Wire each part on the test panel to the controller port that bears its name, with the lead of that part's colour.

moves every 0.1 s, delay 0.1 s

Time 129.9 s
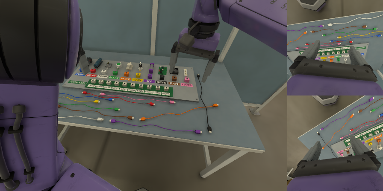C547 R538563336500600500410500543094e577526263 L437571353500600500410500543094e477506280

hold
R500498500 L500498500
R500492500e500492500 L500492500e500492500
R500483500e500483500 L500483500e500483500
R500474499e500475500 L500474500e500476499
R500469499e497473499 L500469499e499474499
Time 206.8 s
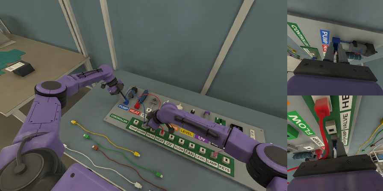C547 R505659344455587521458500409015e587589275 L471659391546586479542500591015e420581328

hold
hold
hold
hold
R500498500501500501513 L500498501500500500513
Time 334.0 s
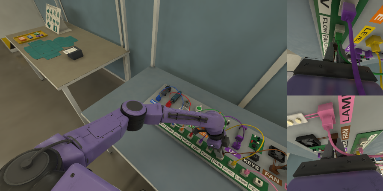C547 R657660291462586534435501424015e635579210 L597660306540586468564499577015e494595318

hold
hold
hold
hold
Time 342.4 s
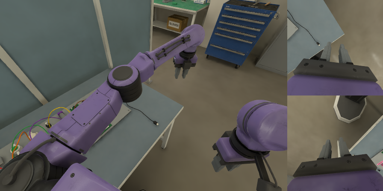C547 R561604279501600492400500492028e624542229 L549605385500600509600500507028e489562323

B528500501
B542500500
B552500500
R502502504 B558500500
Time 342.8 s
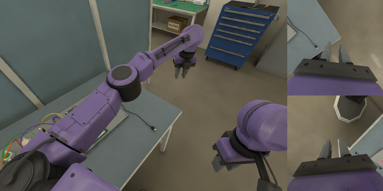C547 R562604279501600492400500492028e624541227 L549604386500600509600499507028e488562322

B560500500
B559500500
B553500500
B544500501
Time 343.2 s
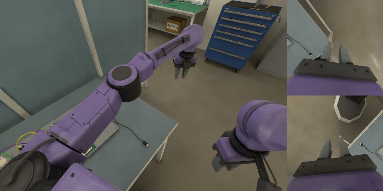C547 R561604278501600491400500492028e623541226 L549605385500600509600499507028e487562321

B532500501
B517500500
B505500502
B499500510
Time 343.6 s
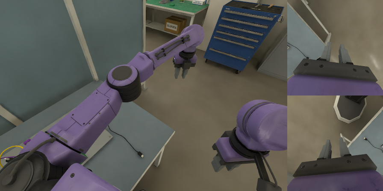C547 R561605278501600491400500492028e624541227 L549605385500600508600500507028e488562322

B499500522
L498500502 B500500534
R500501504 B500500545
B500500554
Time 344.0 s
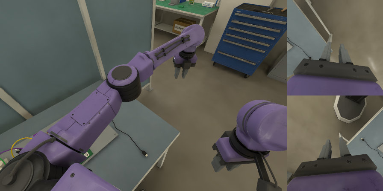C547 R561604279501600492400500492028e624541227 L549604386500600509600500507028e490562324

L498499500 B500500562
R498499499 B500500568
B500500574
B500500577
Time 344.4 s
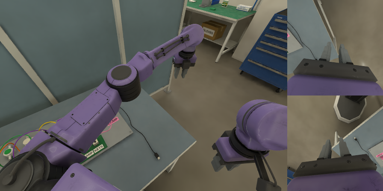C547 R561604279501600492400500492028e625541226 L548604386500600509600499507028e491562324

L499501501 B500500579
L499500500500499500500 B500500579
B500500578
B500500574
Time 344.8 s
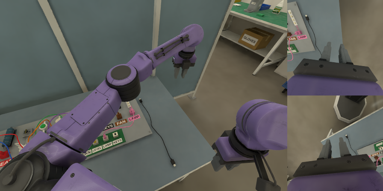C547 R561604279501600491400500492028e625541225 L548605386500600509600499508028e491562324

B500500569
B500500562
L501500499 B500500554
B500500544
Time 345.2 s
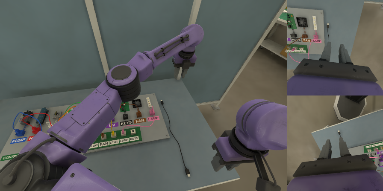C547 R561604279501600491400500492028e625541227 L548605386500600508600499508028e490562324

B500500533
R501500498 B500500522
L502500499 B500500511
L503500499500501501500
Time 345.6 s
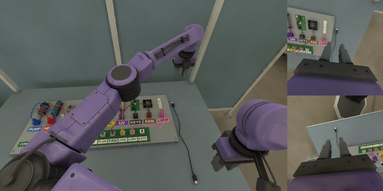C547 R561604279501600491400500492028e625541229 L549605386500600509600499508028e489562324

hold
hold
L499499500
hold
